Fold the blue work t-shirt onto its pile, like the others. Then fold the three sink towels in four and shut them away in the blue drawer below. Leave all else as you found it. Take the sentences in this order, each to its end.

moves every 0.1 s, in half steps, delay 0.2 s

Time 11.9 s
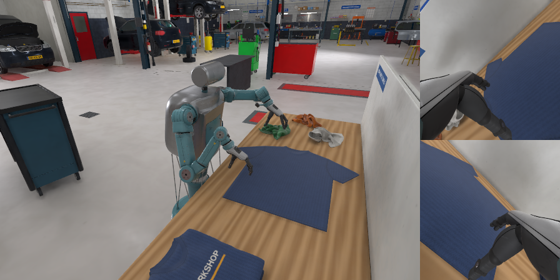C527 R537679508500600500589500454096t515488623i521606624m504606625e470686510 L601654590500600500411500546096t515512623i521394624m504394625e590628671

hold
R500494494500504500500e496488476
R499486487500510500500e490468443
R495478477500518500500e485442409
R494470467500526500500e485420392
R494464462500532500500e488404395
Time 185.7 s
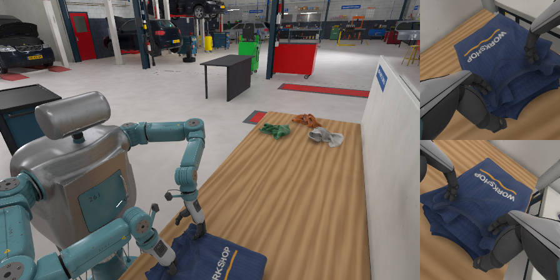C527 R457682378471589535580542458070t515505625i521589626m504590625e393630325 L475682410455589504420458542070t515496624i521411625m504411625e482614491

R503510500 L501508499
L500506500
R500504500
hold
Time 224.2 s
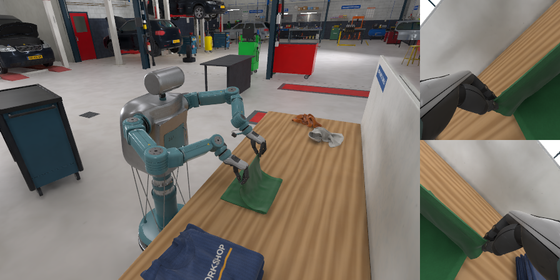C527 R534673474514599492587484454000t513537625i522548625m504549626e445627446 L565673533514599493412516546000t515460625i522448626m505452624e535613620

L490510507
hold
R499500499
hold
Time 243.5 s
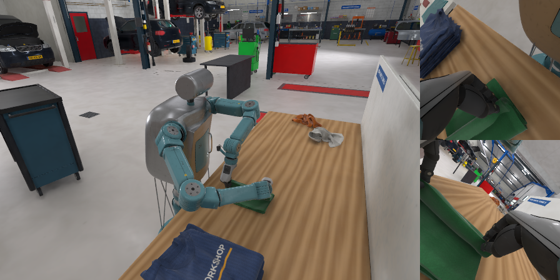C527 R564693470516594531543465583002t516536625i522553626m505553626e480647417 L521693493522587544540451577001t514467625i521451625m505451625e554617550

R490522484 L490522484e483530483
R494512491 L494512491501500499500e490516490
hold
hold
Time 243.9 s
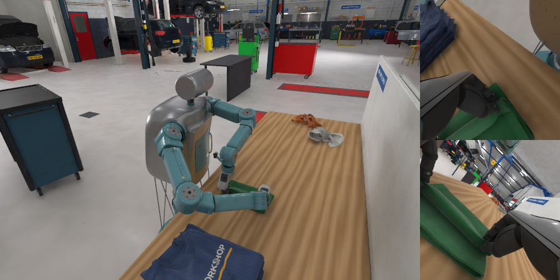C527 R562698467517593533543463582002t516536625i522553626m505553626e478650417 L518698489524585547539447576001t514467625i521451625m505451625e550624545

hold
hold
R500500500497500500500 L501498501496500501500t506457479
R501498501494500503500t503532485i498479490m500491494 L501498501491500503500t504465485i498517491m500508495e512514519
R501496501493500504500t501510495i499498497m500504498 L501496501490500504500t502487495i500498498m499493499
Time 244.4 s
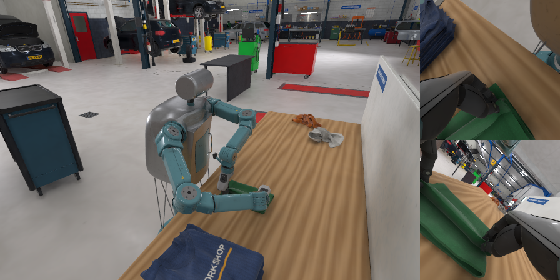C527 R562698467517593533543463582002t516536625i522553626m505553626e478649417 L518698489524585547539448576001t514467625i521451625m505451625e550624546

R501496501491500506500t500491499i500513499m500513499 L501496501491500506500t501507499i500482501m499485500e515520521
R500498500490500504500t500486500i501515499m500515500 L500498500491500506500t501512499i500484500m499480500
R500498500491500503500t500484500i500518499m500516500 L500498500490500504500t501514499i499481499m499482499e514522523
R501496501493500504500t500490501i500511500m500509501 L501496501489500505500t500509500i500489500m500490500
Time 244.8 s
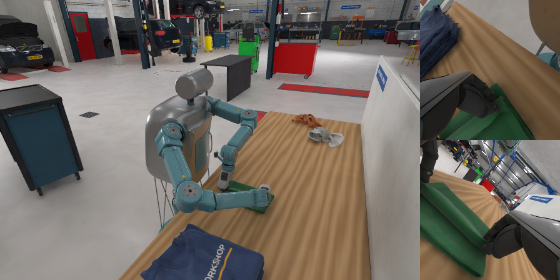C527 R562698467514595527544469584011t515534624i521559625m504561624e479647417 L518697490521589541541454579011t515467624i521441625m504440625e553628550

R501496501491500506500t500497500i500504500m500503500 L501496501489500505500t500503500i500495500m500498500e511524526
R501498501490500504500t500501500 L501498501490500504500t500500501
R500498500491500503500i500498500 L500498503493500504500i500502500e508522520
Rm500499500 L501498501494500503500t500499500e505516514
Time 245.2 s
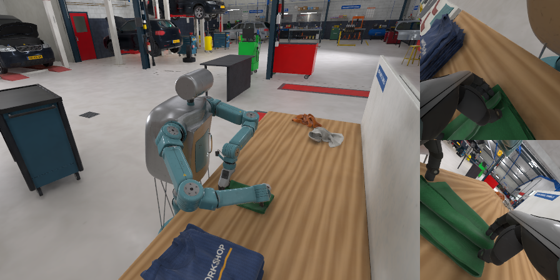C527 R562697467511597521545476586036t515521624i521572625m504572625e481645417 L518697489518593533542462582036t515478624i521428625m504428625e556632555

hold
hold
hold
hold
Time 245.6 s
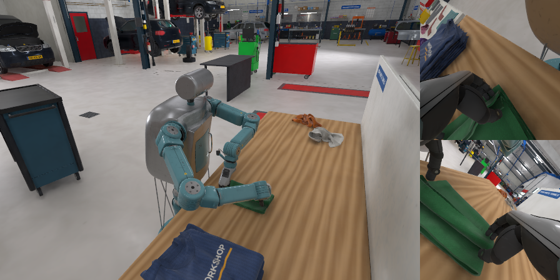C527 R562697466510598519545479587033t515523624i521571625m504571625e481644416 L519697489516594530543466584033t515477624i521429625m504429625e557634557

hold
hold
R500500503
R499500504
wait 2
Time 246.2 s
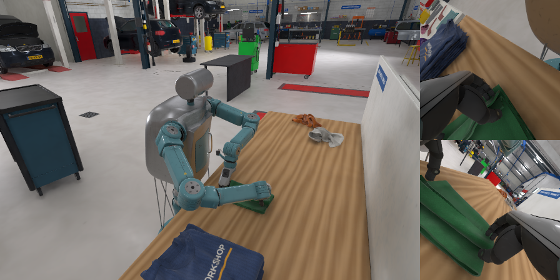C527 R562697467510598519545479587033t515523624i521571625m504571625e481644417 L519697489516594530543466584033t515477624i521429625m504429625e557634557

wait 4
R501494501496498504500 L499500501497500503500
R503486506489500508500 L500500503491502506500e507524521
R506482509480500511500 L503498503484502510500e509540538
R505482511476500512500 L504500504480500511500
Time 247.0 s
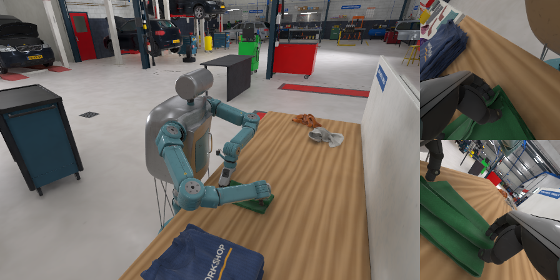C527 R562696467508598517545481587033t515523624i521571625m504571625e483643417 L518697489515595529543468584033t515477624i521429625m504429625e557636559

R507484513474500514500 L503500506479500512500
R507492513473500515500 L501500504479500512500
R508500514471500514500e548470521 L503500503477500511500
R508506514471500514500 L503502506477500511500
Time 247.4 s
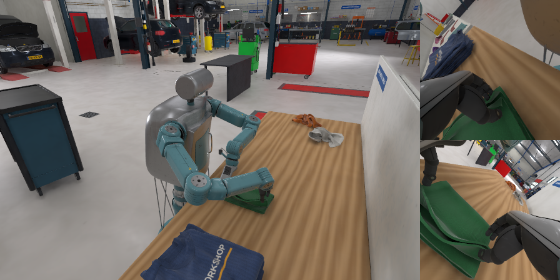C527 R563693469499600499546501589033t515523624i521571625m504571625e491637419 L519696490507599515546484587033t515477624i521429625m504429625e560643569

R507510513476500512500 L503504506480500511500
R505514511477500511500 L501506504483500511500
R506514509483500508500 L501508501486500508500
R504512507489500505500 L503506503489500505500
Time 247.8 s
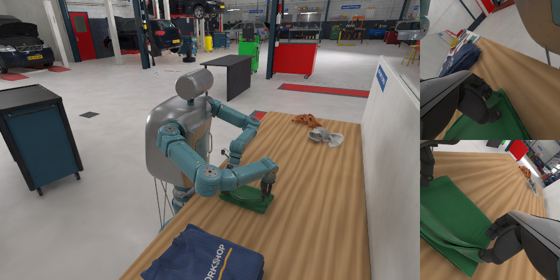C527 R564694471489597480545523587033t515523624i521571625m504571625e500633424 L519697490499600499547501588033t515477624i521429625m504429625e561648578

R501508504493500504500
hold
hold
hold
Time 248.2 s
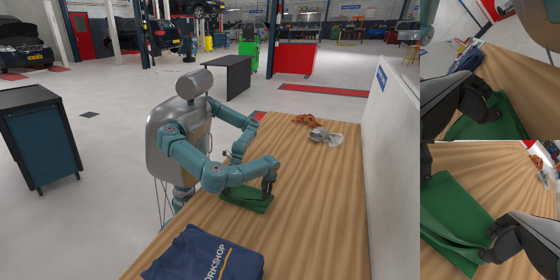C527 R564696472485595472544532584033t515523624i521571625m504571625e503633427 L519698490496600492546509588033t515477624i521429625m504429625e560650581

hold
R496500493 L497500494
R492500486 L495500489
R488500479 L490502481
R485500473501500499500 L488502479
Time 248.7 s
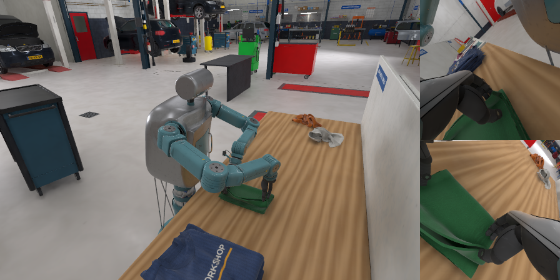C527 R564696471485595472544532584033t515523624i521571625m504571625e502633426 L518698490496600493547509588033t515477624i521429625m504429625e560650580

R484500469 L486500477
R484500469 L488500476
R484502469 L488500476
R484502469 L488500476
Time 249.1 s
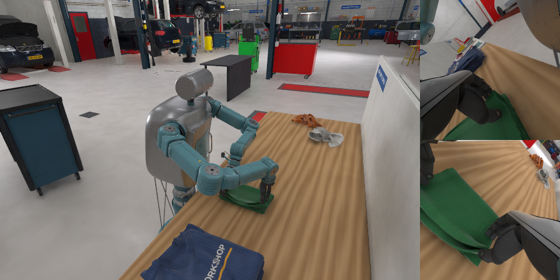C527 R561696465486595473544531584033t515523624i521571625m504571625e497633422 L516698485496600493547508588033t515477624i521429625m504429625e558651574

R485500470 L489500477
R486498474 L490500479
R490500481 L493502484499498499500
R493500487 L495500489
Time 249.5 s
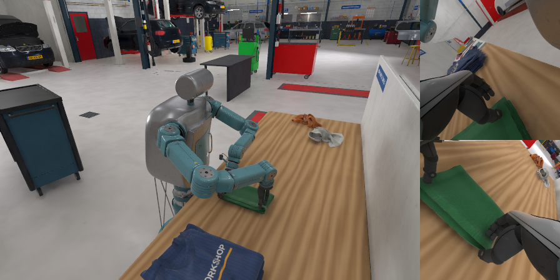C527 R557697459486595473544531584033t515523624i521571625m504571625e493632419 L514698480496600493546508588033t515477624i521429625m504429625e556651569

R496500493 L497500494
hold
hold
hold
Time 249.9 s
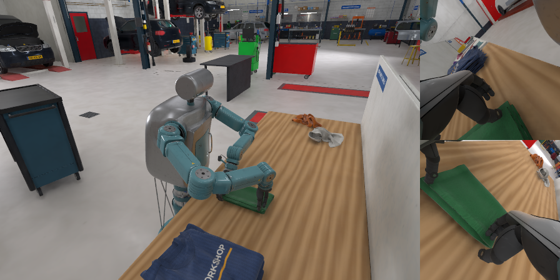C527 R556696456486595473544531584033t515523624i521571625m504571625e491632418 L513698478496600492546508589033t515477624i521429625m504429625e556651568

R499480499503504497500 L501476501503496500500
R497458500506510497500e486478488 L506452503503490500500
R494444500506516497500e482470484 L508436506504482499500
R493442501506522497500 L514434512507474499500
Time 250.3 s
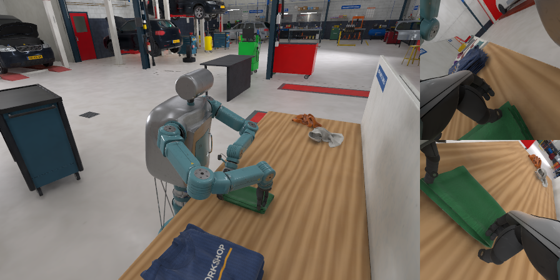C527 R556692456486596475547528583033t515523624i521571625m504571625e490630417 L513693478497600493543508590033t515477624i521429625m504429625e557649568

R496448501504526496500 L522442520508468500500
R499454504503528497500 L528452526507464499500
R498464510501530499500 L533460535507464499500
R500468511501530499500 L536464540506466500500
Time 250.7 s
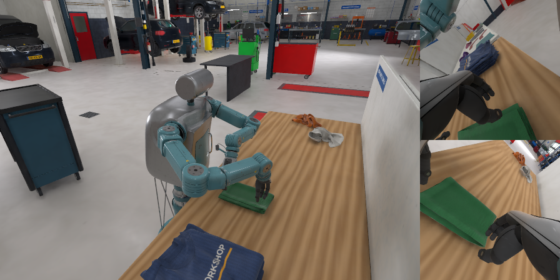C527 R555681457485597481562525574033t515523624i521571625m504571625e486626414 L517681482498600498522502598033t515477624i521429625m504429625e560643569

R501472510501530499500 L539468546507464502500
R500472511501530499500 L540472550507464502500e518476539
R501476513501530499500 L543474553507464499500
R503478514501530499500 L546476553507466499500
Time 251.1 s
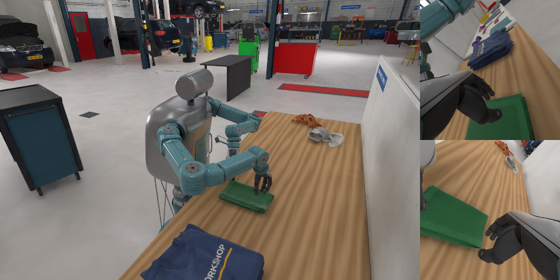C527 R555675459482597485577523559033t515523624i521571625m504571625e485623413 L526674492498600502496498600033t515477624i521429625m504429625e564639577

R501478516503528497500 L546478553508466500500
R501478516503528497500 L547478552508464500500
R500480514501530499500 L546480550507464502500
R501480516501530499500 L546480547504464501500
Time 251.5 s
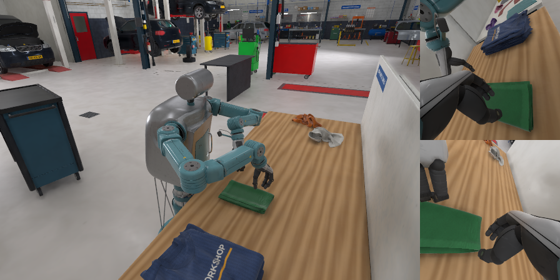C527 R555670463481598491589521541033t515523624i521571625m504571625e485621413 L535669503497600506470493595033t515477624i521429625m504429625e566635586

R500480517501530499500e510482504 L547480546504466501500
R497478517500530497500 L550478546504466501500
R497480517499530499500 L553480546506464503500
R497480520500530500500 L554482545504464504500
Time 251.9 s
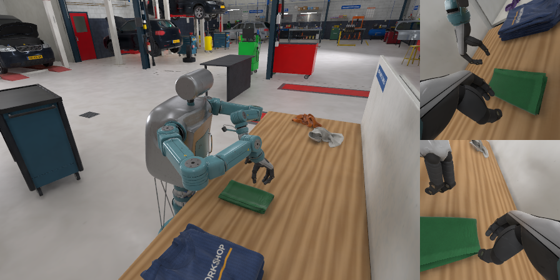C527 R555666466481598496596519521033t515523624i521571625m504571625e487618414 L546665514494599508447490584033t515477624i521429625m504429625e568632594

R497480520501528499500 L556484546503464503500e499480542
R495482521500528497500 L557484548504464501500
R495484521500530497500 L560484548504464501500
R495484524500530500500 L561486546503464503500
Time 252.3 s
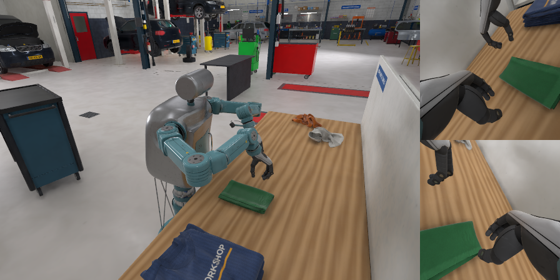C527 R554662470482598500598518500033t515523624i521571625m504571625e490616416 L557661524489599508426487566033t515477624i521429625m504429625e568628603

R495486521500528500500 L559488543503468503500
R494488520499524499500 L552490539503472503500
R495490515500518497500 L540492530503478500500
R500492511501512499500 L529496522503484500500
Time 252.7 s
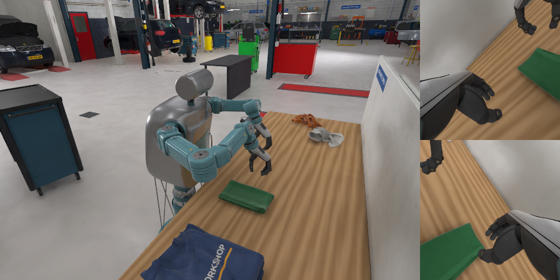C527 R553659475483598503596517480033t515523624i521571625m504571625e495613419 L569658533485599507413483547033t515477624i521429625m504429625e567627611

R500496506500506500500 L515500510500490500500
L506500503500496500500
hold
hold
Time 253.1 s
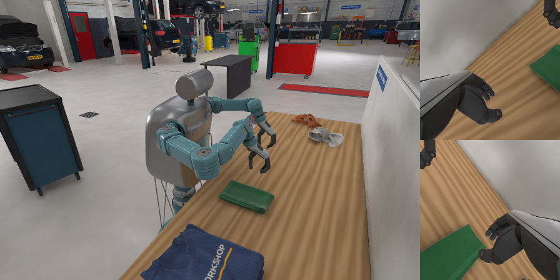C527 R553657477484599504595517474033t515523624i521571625m504571625e496613420 L573658536484599506410483539033t515477624i521429625m504429625e566626613

hold
B500501500
B500504500
B500509499
B501514499
B502519498
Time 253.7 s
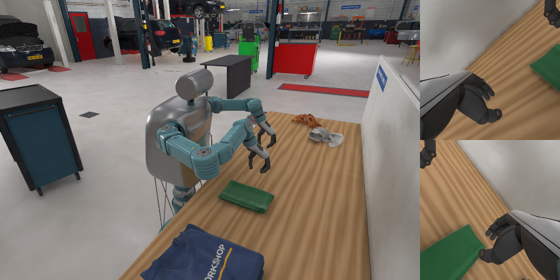C527 R553658478484599504595517474033t515523624i521571625m504571625e497613422 L574658536484599506410483539033t515477624i521429625m504429625e567626614

B502523498
B502528498
B503532498
B503536497
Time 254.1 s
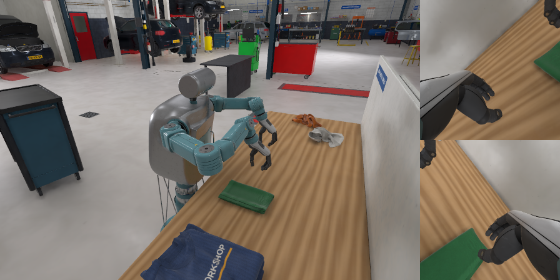C527 R556658485484599504595517474033t515523624i521571625m504571625e500613431 L577658544484599507410483540033t515477624i521429625m504429625e572626623

B503540496
B504543496
B504547496
B504551496
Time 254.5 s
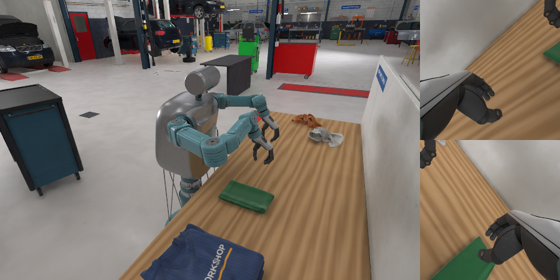C527 R563658500484599505595517473033t515523624i521571625m504571625e506613446 L584658558484599507410483541033t515477624i521429625m504429625e580626638

B505554496
B505557496
B505560495
B506562494
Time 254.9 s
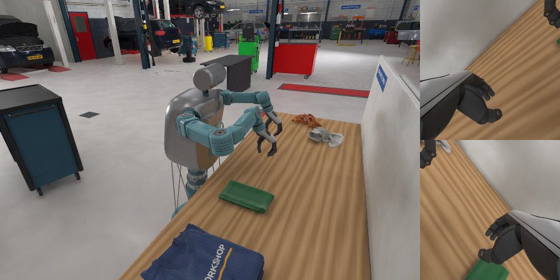C527 R572657520484599505594517471033t515523624i521571625m504571625e515613467 L594658578484599507411483542033t515477624i521429625m504429625e591626658

B506564494
B506567495
B506569495
B506570494
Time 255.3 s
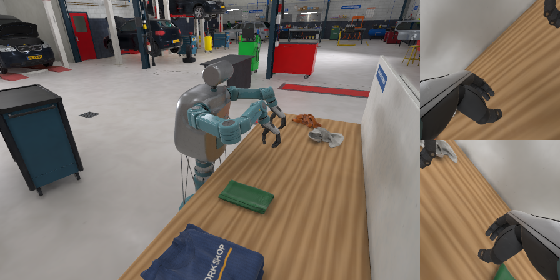C527 R584658544484599505594517470033t515523624i521571625m504571625e526613493 L607658601485599507412483544033t515477624i521429625m504429625e605626682

B506571494
B506571494
B506572494
B507572494
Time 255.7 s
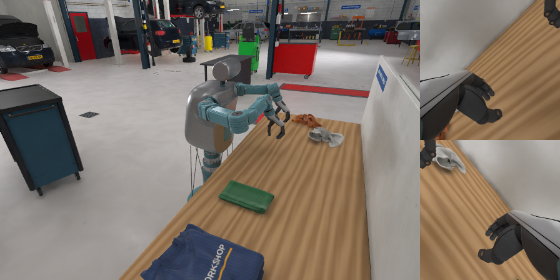C527 R597658570484599505593517468033t515523624i521571625m504571625e538613521 L621658628485599507412483545033t515477624i521429625m504429625e621626708

B507572494
B506572494
B506572494
L499500501 B506571494
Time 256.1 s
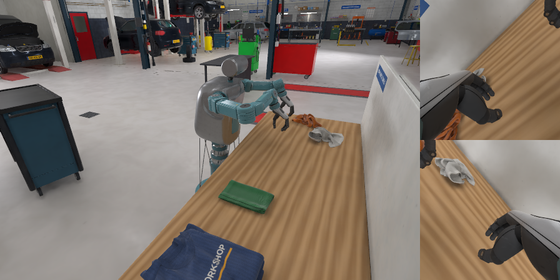C527 R611658597484599506593517466033t515523624i521571625m504571625e552613549 L637658654485599508413483547033t515477624i521429625m504429625e638626735

B506569495
B506567495
B506565495
B506564494
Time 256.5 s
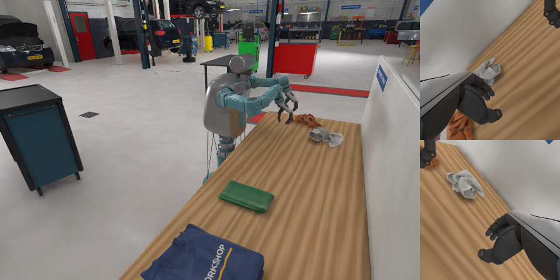C527 R625658623484599506592517465033t515523624i521571625m504571625e565613576 L652658680485599508414483548033t515477624i521429625m504429625e654626760

B505561495
B505558495
B505556495
B505553496
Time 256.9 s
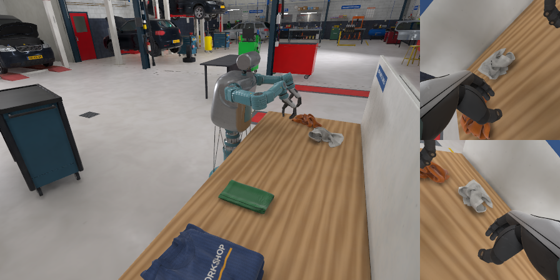C527 R638658646484599506592517463033t515523624i521571625m504571625e577613599 L666658703485599508415483550033t515477624i521429625m504429625e669626782

B504549496
B504545496
B504541497
B503538497
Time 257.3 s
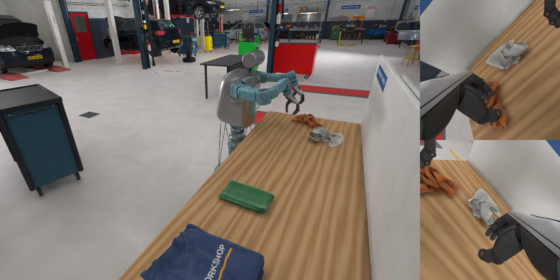C527 R649658665484599506591517462033t515523624i521571625m504571625e587613618 L678658721485599508416483551033t515477624i521429625m504429625e682626800

B503534497
B502530498
B502525498
B502520498
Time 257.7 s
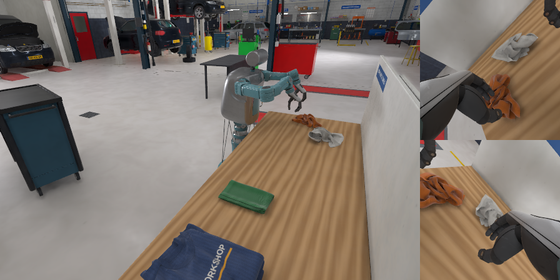C527 R657657678485599506591517461033t515523624i521571625m504571625e594613631 L686658734485599508416483552033t515477624i521429625m504429625e691626812

B501516499
B501512499
B501507499
hold
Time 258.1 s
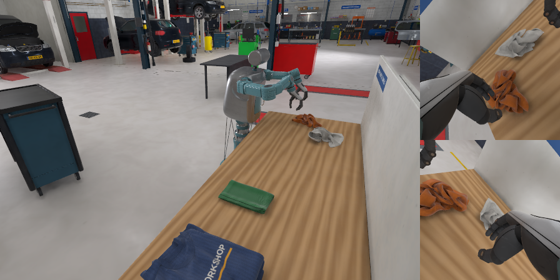C527 R662658685485599506590517461033t515523624i521571625m504571625e598613637 L690658740485599509416483552033t515477624i521429625m504429625e695626818

hold
hold
hold
hold
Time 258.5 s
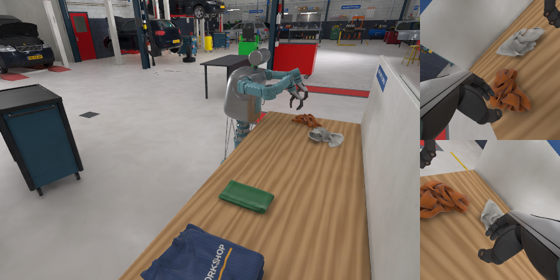C527 R662658686485599507590517461033t515523624i521571625m504571625e598613638 L691658741485599509416483552033t515477624i521429625m504429625e695626818

hold
hold
B501496500
B503485500
B506470501
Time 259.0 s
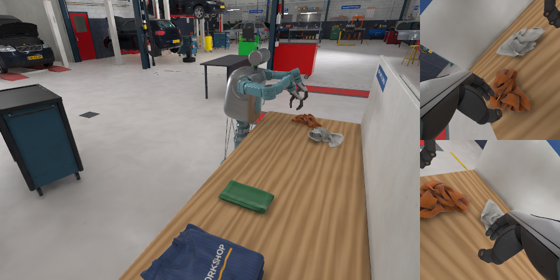C527 R662658686485599506590517461033t515523624i521571625m504571625e598613637 L691658741485599509416483552033t515477624i521429625m504429625e695626818

B509457501
B511449501
B512445501
B511446501
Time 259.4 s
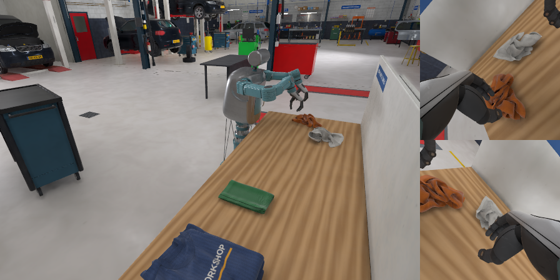C527 R658658671485599506590517461033t515523624i521571625m504571625e593613620 L687658727485599508416483552033t515477624i521429625m504429625e690626801

B510451501
B508461500
B505474500
B502489500
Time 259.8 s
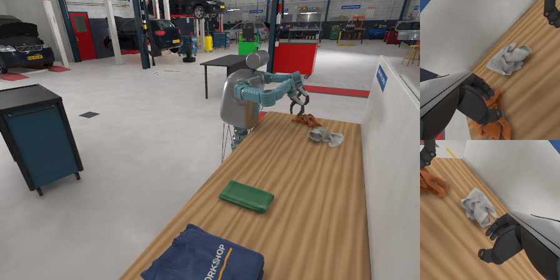C527 R652658648485599507591517461033t515523624i521571625m504571625e587613599 L680658704485599509416483552033t515477624i521429625m504429625e684626780

hold
hold
hold
hold
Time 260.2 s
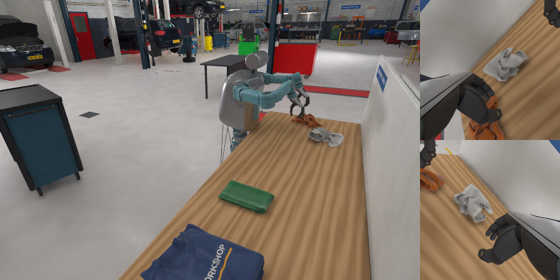C527 R651657644485599507591517461033t515523624i521571625m504571625e587613596 L679658700485599509416483552033t515477624i521429625m504429625e683626777

hold
hold
L517502489499500496500i500499500
L534506475496498493500
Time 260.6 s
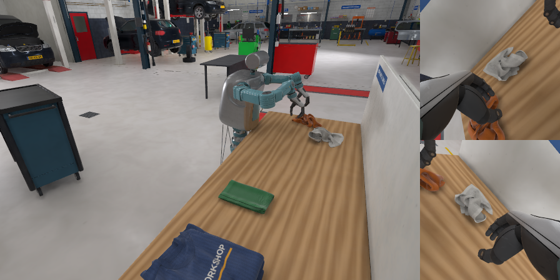C527 R651658644485599506591517461033t515523624i521571625m504571625e587613596 L679658700485599509416483552033t515477624i521429625m504429625e683626777

L553514460493496490500
L567520452492496486500
L572526448490496481500
L570530449490496481500
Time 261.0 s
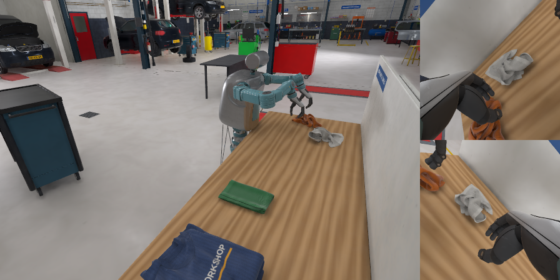C527 R651658644485599506591517461033t515523624i521571625m504571625e587613596 L688660693491599505414489551034t515477624i521428625m504429625e683628773

L567536452490496481500
L567538455490496481500e498518477
L563542456489496483500e496518479
L562544457489496483500
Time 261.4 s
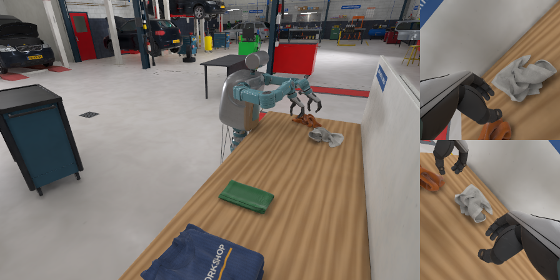C527 R651658644485599506591517461033t515523624i521571625m504571625e587613596 L703667683503600499413503548034t515477624i521428625m504429625e683632767

L559546460489498483500
L556550460490498484500
L553558463493498487500
L552564464495500489500
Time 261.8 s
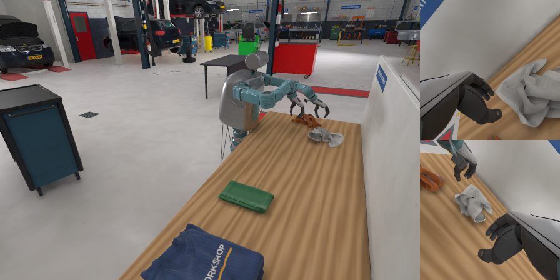C527 R650658644485599506591517461033t515523624i521571625m504571625e587613596 L716676674515599492413516546034t515477624i521428625m504429625e681637761

L547564468496500490500
L539562474494500491500
L529550481496500493500e486518474
L521536488497500494500
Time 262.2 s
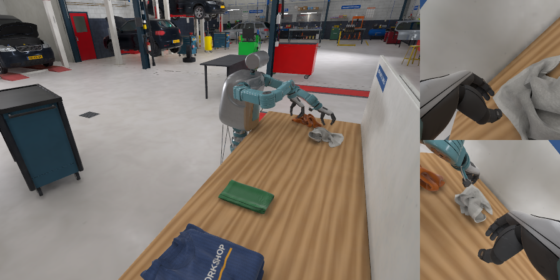C527 R651658644485599506591517461033t515523624i521571625m504571625e587613596 L727689666522597489414524545034t515477624i521428625m504429625e678644753

L511518492
hold
hold
hold
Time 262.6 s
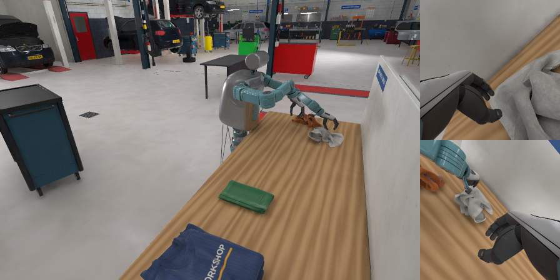C527 R651658644485599506591517461033t515523624i521571625m504571625e587613596 L731695664524596488415527544034t515477624i521428625m504429625e676645750

L496494490
L495488477499500501500
L491484464500500503500
L487488457501500504500
L487494455501500504500
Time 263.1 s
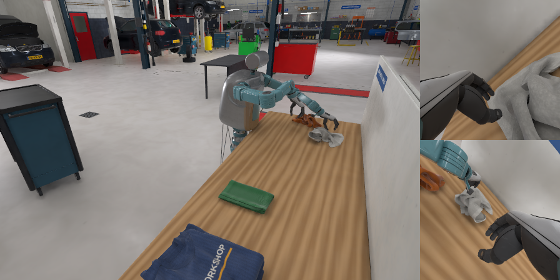C527 R651658644485599506591517461033t515523624i521571625m504571625e587613596 L730694661524596487414527544034t515477624i521428625m504429625e675644746

L488502456501500504500
L491514462503500503500
L492522469503502503500
L493526476501502504500
